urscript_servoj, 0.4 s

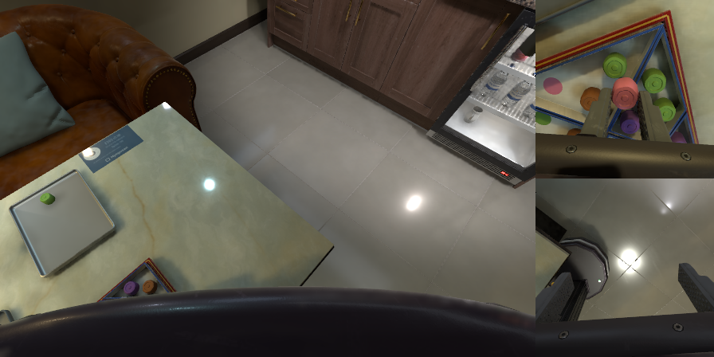R joints -15 147 10 83 -83 55 100, 456 -437 485, 1 0 -100, 0 -100 0, 110. L joints 71 133 -124 140 -45 -25 12, 102 389 83, 1 0 -100, 94 34 1, 27. Torso joints 749. Base. Camera 121 -1 695, 52 -1 -86, -2 -100 0
servoj([-0.2674, 2.5619, 0.1769, 1.4434, -1.4481, 0.9599, 1.7466]) # right
rq_move(0) # right
servoj([1.2410, 2.3130, -2.1717, 2.4357, -0.7807, -0.4291, 0.2143]) # left
rq_move(192) # left
set_torso([0.749])
set_base([0.000, 0.000, 0.0000])

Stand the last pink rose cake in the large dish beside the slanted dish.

servoj([1.2416, 2.3109, -2.1720, 2.4346, -0.7808, -0.4293, 0.2157]) # left
rq_move(193) # left
set_base([-0.011, -0.012, 0.0185])
